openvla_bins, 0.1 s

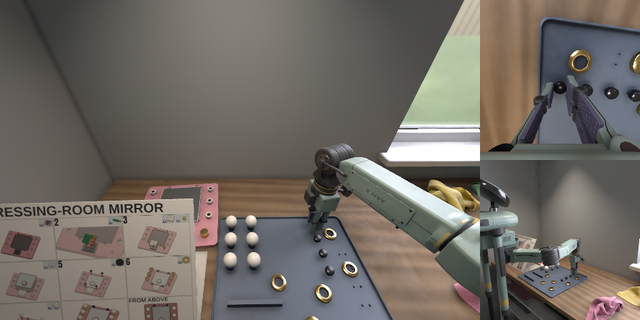R 237 200 623, 0 83 56, 13 56 -82, 21. Base. Camera 550, 0 -83 -56

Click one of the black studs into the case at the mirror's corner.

125 118 122 128 128 128 21 128 128 128
